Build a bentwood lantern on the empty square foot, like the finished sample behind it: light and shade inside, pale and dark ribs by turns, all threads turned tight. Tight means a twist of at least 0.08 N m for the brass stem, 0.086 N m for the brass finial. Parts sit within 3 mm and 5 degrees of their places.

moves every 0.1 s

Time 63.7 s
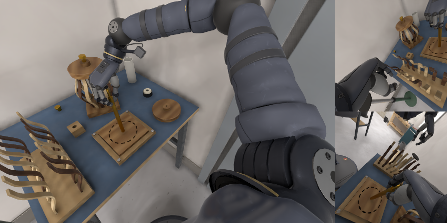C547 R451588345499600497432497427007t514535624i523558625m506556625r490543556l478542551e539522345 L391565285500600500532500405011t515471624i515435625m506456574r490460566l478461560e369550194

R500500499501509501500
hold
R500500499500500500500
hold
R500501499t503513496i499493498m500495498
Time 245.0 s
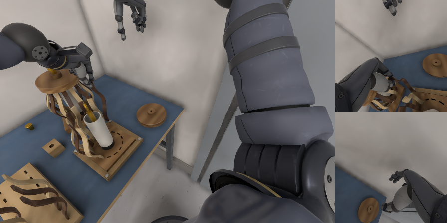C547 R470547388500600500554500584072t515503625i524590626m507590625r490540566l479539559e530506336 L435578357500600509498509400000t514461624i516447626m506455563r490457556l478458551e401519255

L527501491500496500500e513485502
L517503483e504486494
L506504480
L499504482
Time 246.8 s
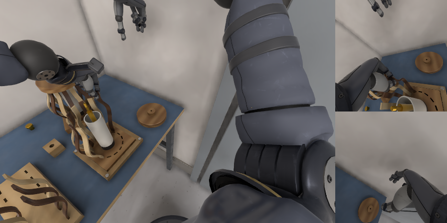C547 R470546388500600500554500584072t515503625i524590626m507590625r490540566l479539559e531506336 L440581346500600509502509400000t515461625i516447626m506455563r490457556l478458551e401512251

L501503499e497505500
L500505500e495508501
L499506500e494509501
Le496506501
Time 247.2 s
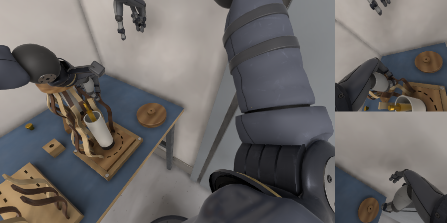C547 R470546388500600500554500584072t515503625i524590626m507590625r490540566l479539559e530506336 L440583346500600509502509400000t515461624i516447626m506455563r490457556l478458551e400514251

hold
L500504500
hold
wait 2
L500499500
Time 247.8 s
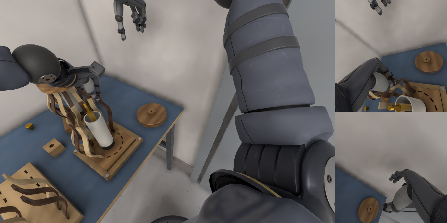C547 R470546388500600500554500584072t515503625i524590626m507590625r490540566l479539559e530506336 L440583346500600509502509400000t515461624i516447626m506455563r490457556l478458551e399515251

L500495501
L500493505
L501493507
L501496505
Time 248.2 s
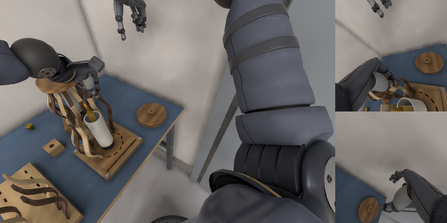C547 R470546388500600500554500584072t515503625i524590626m507590625r490540566l479539559e530506336 L441580347500600509502509400000t515461625i516447626m506455563r490457556l478458551e400515252

hold
hold
hold
hold
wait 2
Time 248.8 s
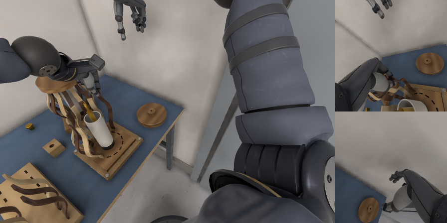C547 R470546388500600500554500584072t515503625i524590626m507590625r490540566l479539559e530506336 L441580348500600509502509400000t515461625i516447626m506455563r490457556l478458551e400515252

L499501497500501500500
L499503494500502500500
L499503493500502500500
L498503495500502500500
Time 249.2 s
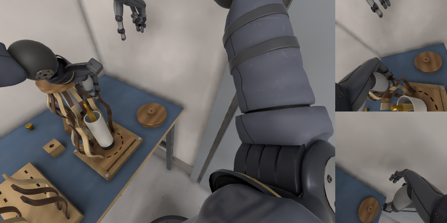C547 R470546388500600500554500584072t515503625i524590626m507590625r490540566l479539559e531506336 L440581346500600509500509400000t515461625i516447626m506455563r490457556l478458551e399515251

L499503497
L500504499
L500505500
L500505500
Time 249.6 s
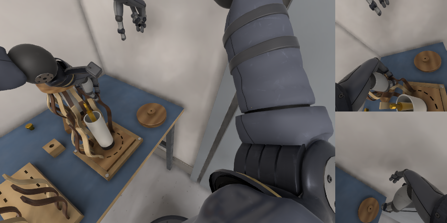C547 R470546388500600500554500584072t515503625i524590626m507590625r490540566l479539559e530506336 L440583345500600509499509400000t515461624i516447626m506455563r490457556l478458551e398516250

L500504499
hold
hold
hold
L500499500
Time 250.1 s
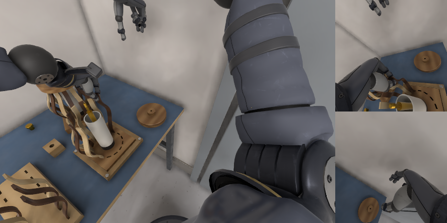C547 R470546388500600500554500584072t515503625i524590626m507590625r490540566l479539559e530506336 L440583345500600509499509400000t515461624i516447626m506455563r490457556l478458551e398516250

L500495501
L500493505
L501493507
hold
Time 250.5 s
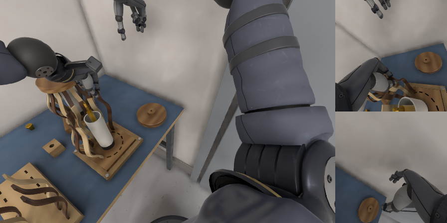C547 R470546388500600500554500584072t515503625i524590626m507590625r490540566l479539559e530506336 L440580347500600509499509400000t515461625i516447626m506455563r490457556l478458551e399516251

hold
L500500500
hold
hold
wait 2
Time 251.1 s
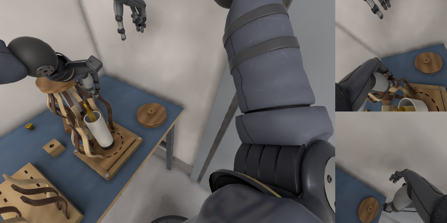C547 R470546388500600500554500584072t515503625i524590626m507590625r490540566l479539559e530506336 L440580347500600508499508400000t515461625i516447626m506455563r490457556l478458551e399516251

L500501498e501496498
L499502496500499500500
L500503496
L499503496500499500500
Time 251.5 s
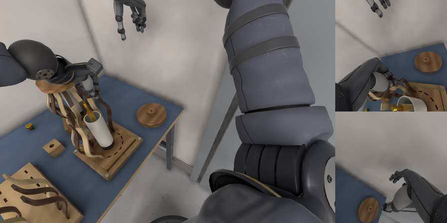C547 R470546388500600500554500584072t515503625i524590626m507590625r490540566l479539559e530506336 L440581346500600508500508400000t515461625i516447626m506455563r490457556l478458551e399515251

L499503498
L500503499
L501505500
L501506500
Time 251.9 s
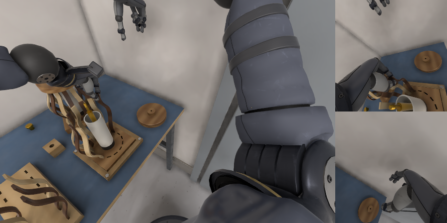C547 R470546388500600500554500584072t515503625i524590626m507590625r490540566l479539559e530506336 L440583345500600508500508400000t515461625i516447626m506455563r490457556l478458551e399515251

hold
hold
hold
L500504499
L500508498
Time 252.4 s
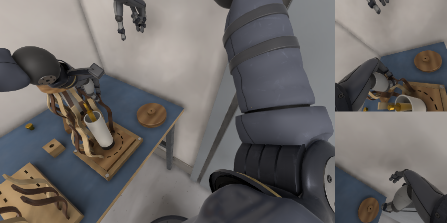C547 R470546388500600500554500584072t515503625i524590626m507590625r490540566l479539559e530506336 L440584345500600509500509400000t515461625i516447626m506455563r490457556l478458551e399516251

L500511498
L499510499
L500506499
L500502500
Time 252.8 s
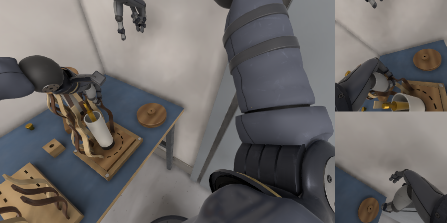C547 R470546388500600500554500584072t515503625i524590626m507590625r490540566l479539559e531506336 L440588345500600509500509400000t515461624i516447626m506455563r490457556l478458551e398517252

hold
hold
Lt504485495i503515494
Lt501495498i501505498
Lt500501500i500499500
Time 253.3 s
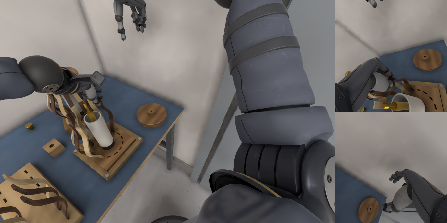C547 R470546388500600500554500584072t515503625i524590626m507590625r490540566l479539559e530506336 L440588345500600509500509400000t515462625i517447626m506455563r490457556l478458551e398517252

Lt500502500i499498500
Lt500503500i499497500
L500498500t500504500i499496500
L501488500t500510500i498489500m500501505r500502504l500501504
